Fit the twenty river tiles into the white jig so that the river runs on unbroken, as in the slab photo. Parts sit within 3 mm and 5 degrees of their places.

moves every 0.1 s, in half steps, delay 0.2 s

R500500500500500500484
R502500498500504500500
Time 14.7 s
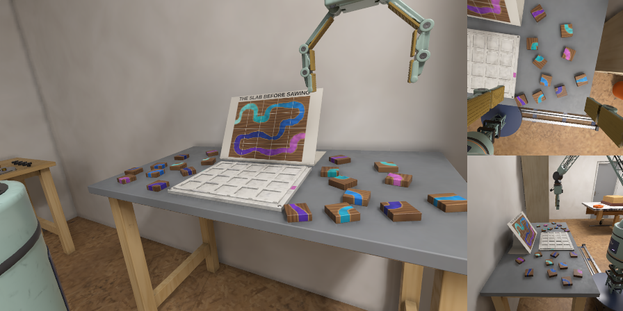C515 R565507382500600500586500449176e480347348

R504502494500508500468
R505506490500514500500
R505508490500518500473
R507514488500524500500
R511520483500532500478
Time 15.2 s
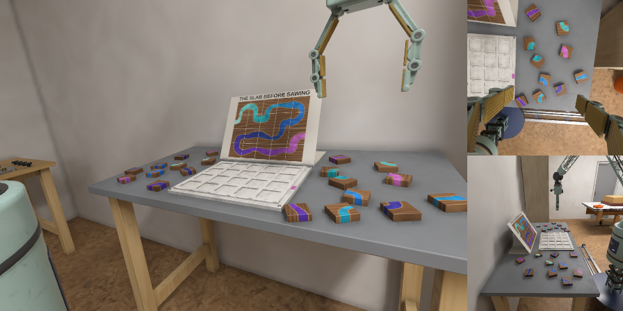C515 R566508380500600500580500441135e481348348

R514530477500536500500
R516538475500536500477
R516546475500536500500
R516550475500536498478
R516554473500536498500
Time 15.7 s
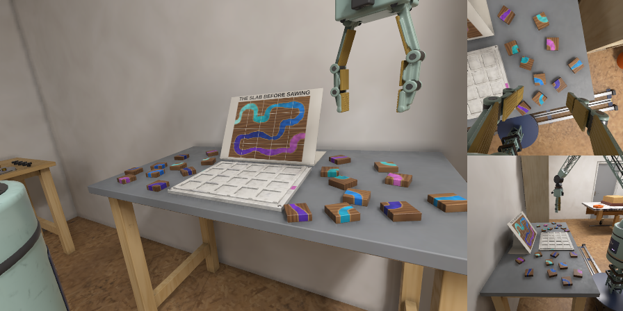C515 R570517375499600500557501418097e488352346

R516558473498536498477
R516562475498536498500
R516564477500536498500
R516572475500536498500
R516582473500536498500
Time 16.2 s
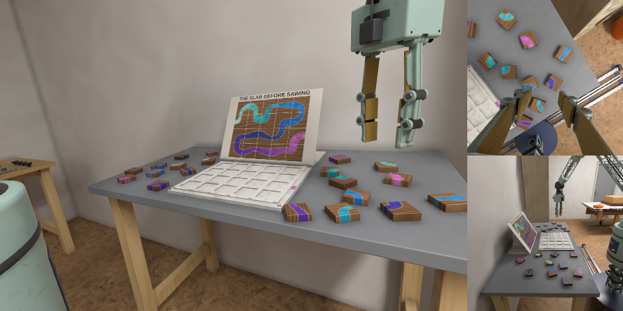C515 R574533368499600500525500403065e499361345

R514584477500534498500
R511574481498532498500
R509558487498526498500
R507542492500516498500
R502522496
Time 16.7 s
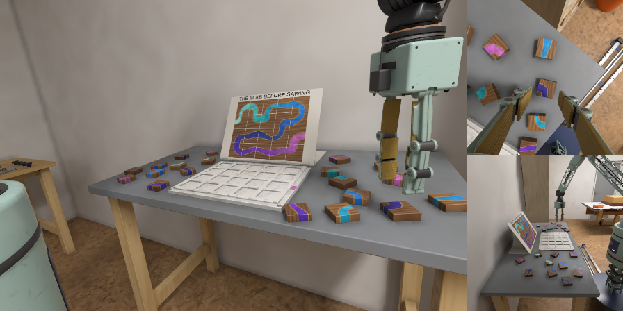C515 R578554362499600500494500400065e512373345

hold
R500500500498500498500
hold
hold
R500502500
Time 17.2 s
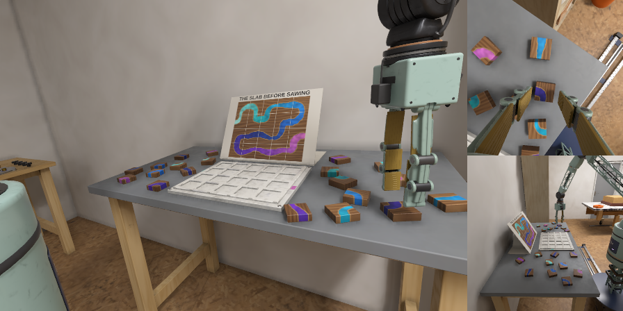C515 R578557362500600500491500400065e514375345

R500520502
R498540502
R500538500
R500522500502500500479
R500508500
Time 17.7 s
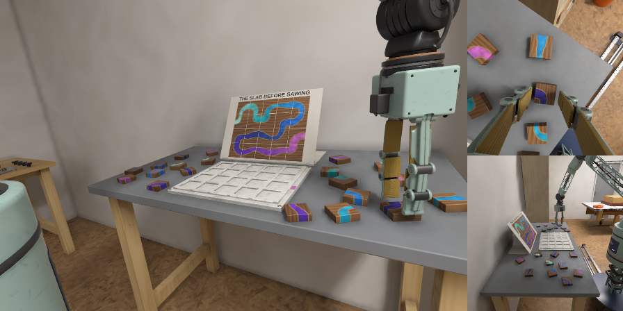C515 R578563362499600499491499400065e517379346

R500504500500500498500
hold
hold
hold
hold
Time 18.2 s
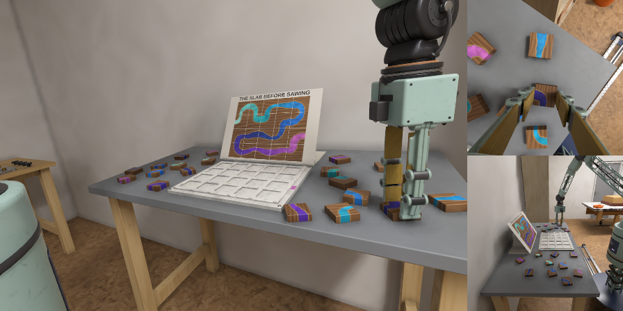C515 R578564362500600500491500400051e517379346

R500500500500500500490
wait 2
R498482500
R494462502500498500500
R481448513500486500500
R468452524500472502500
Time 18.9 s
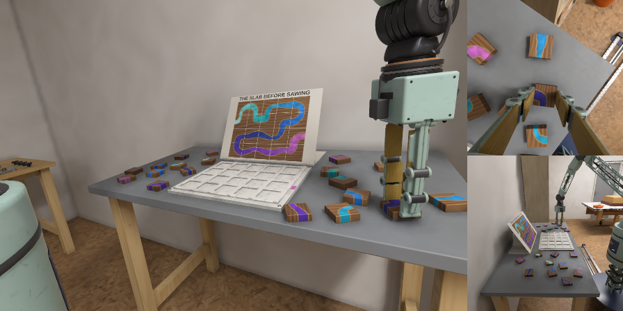C515 R578560362501600500491500400050e515376346

R451462538500458502500
R436474549500448502500
R423486558500444502500
R415494562500442502500
R413500566500442502500
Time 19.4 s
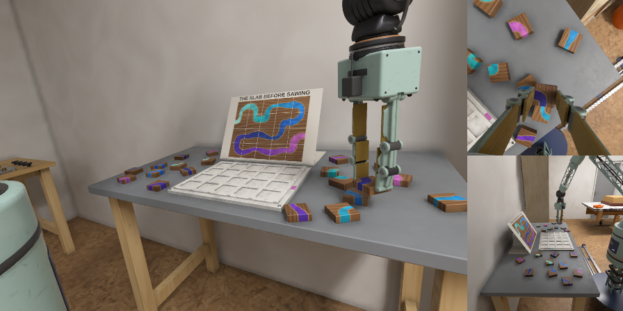C515 R563551373501600500532500405050e503366352

R411502565500444504500
R411500565500444504500
R411498565502442504500
R411500565502442504500
R413500566502444504500
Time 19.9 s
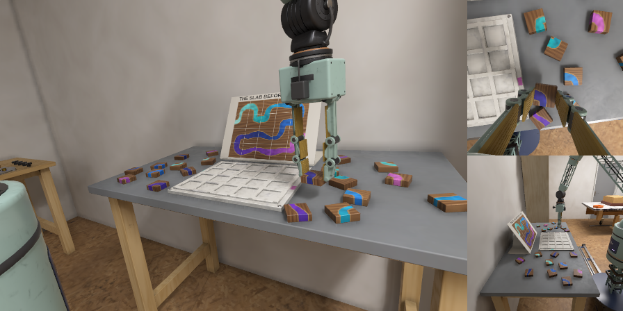C515 R538551390502600499577498436050e490361366

R413500566502444504500
R411500565502442504500
R411502565502442504500
R411500565502444504500
R411500565502444504500
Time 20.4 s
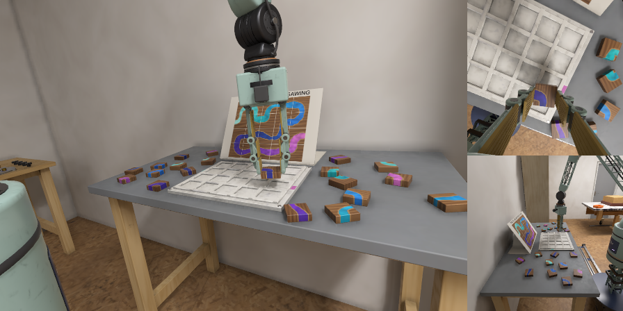C515 R514551408502600499599498487050e477357380

R413500566502444504500
R413500566502444504500
R411500565502442504500
R411500567502442504500
R413500566502444504500
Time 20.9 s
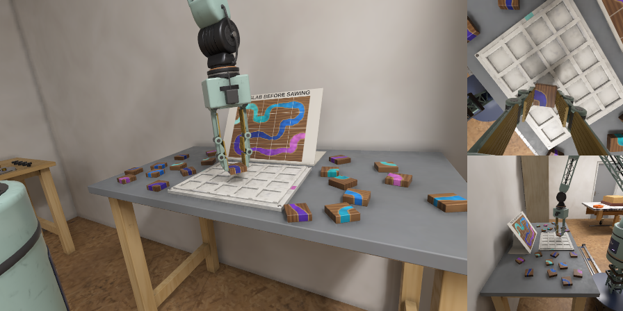C515 R489551426502600499592499540050e461356394

R419504560502444506500
R430508553502444504500
R447514544502452504500
R462518531502464504500
R479520518504478504500
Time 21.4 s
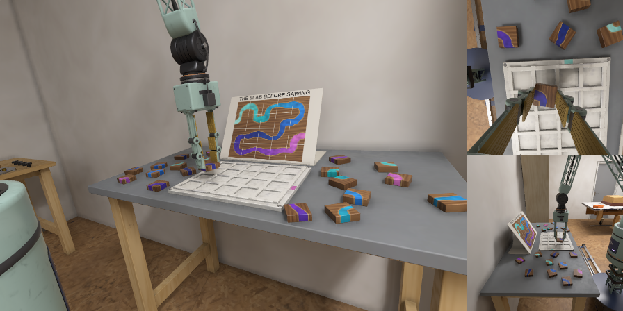C515 R469552440502600499559500580050e447357405

R489516509
R498508504502498502500
R500502502
hold
hold
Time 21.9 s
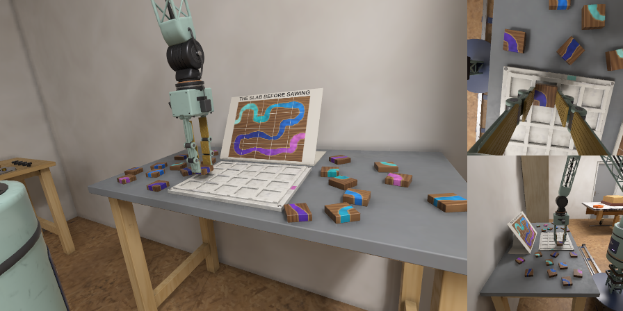C515 R466556443500600500551500586050e447360409

R498512500
R498522502
R500524502
R500518500
R500512500
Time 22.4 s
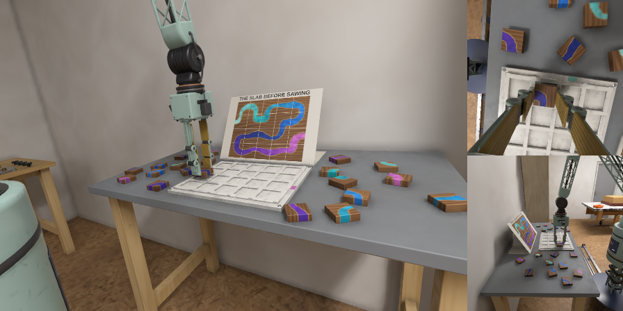C515 R465559443500600500551501586050e448362411

R500506500500500500515
R500502500
hold
hold
hold
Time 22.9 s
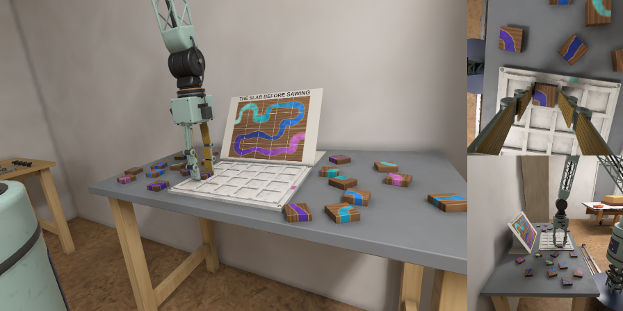C515 R465561443500600500551500586066e449364413

hold
R498480500
R494460502
R480452504500502500500
R465460511500504500500
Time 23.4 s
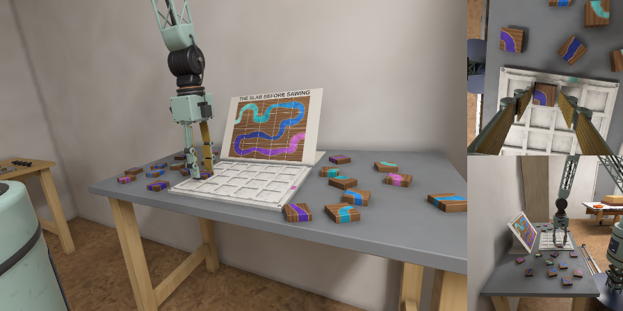C515 R465557443500600500551500586066e447361410

R443476516500504500500
R426490522500506500500
R412500527500508500500
R404500527500506502500
R400500528500506502500
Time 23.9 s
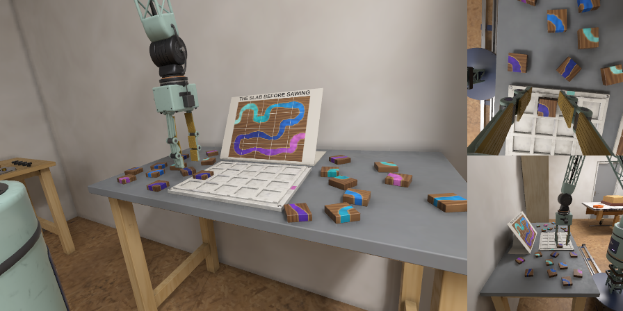C515 R448551448501600500555499583066e432356410

R400502528500506504500
R398500528500506504500
R400500528500508504500
R399500530500508504500
R399502530502506504500
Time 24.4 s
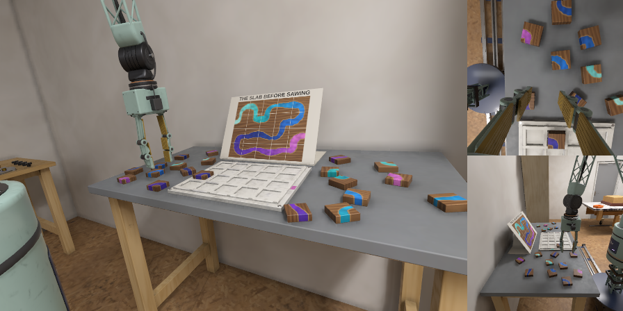C515 R421551456502600500561499579066e412355416

R398508528502506504500
R402514529502506504500
R416520526502506504500
R434520519502506506500
R457518513502504506500
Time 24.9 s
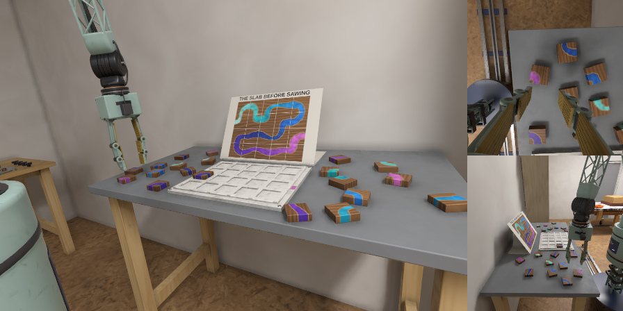C515 R395553463502600500566499575066e393359421

R473514508500502504500
R488508503
hold
hold
hold
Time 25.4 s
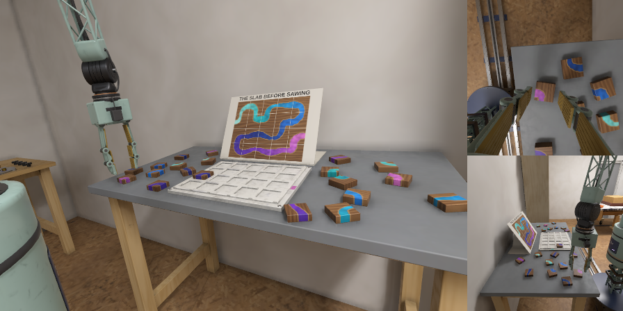C515 R388556465501600499567500574066e389361424

R500522500
R500540500
R500538500
R500520498502500500479
R500508500
